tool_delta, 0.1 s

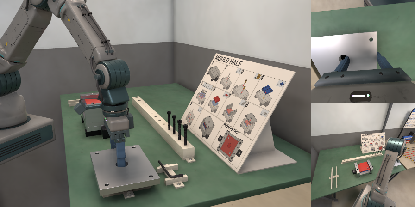R -112 363 731, -1 100 2, -32 -2 95, 79. Base. Camera 1263, -1 29 96, 100 3 0

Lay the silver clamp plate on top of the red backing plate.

R500503451503500500486 B500500500
